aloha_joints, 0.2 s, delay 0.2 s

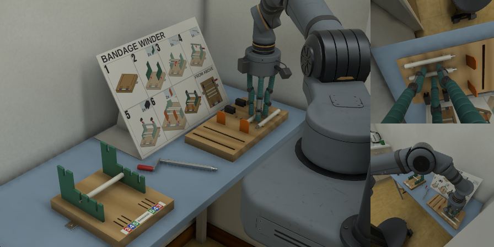R joints 57 -12 71 62 -15 55 -89, 487 -466 40, 0 0 -100, -51 86 0, 33. Torso joints 770. Base. Camera -183 723 766, 54 -68 -49, -78 -62 0
[0.991, -0.216, 1.234, 1.087, -0.257, 0.957, -1.561, 0.26, 0.770, 0.000, 0.000, 0.000]

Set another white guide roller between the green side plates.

[0.991, -0.216, 1.234, 1.086, -0.257, 0.957, -1.561, 0.00, 0.770, 0.000, 0.000, 0.000]
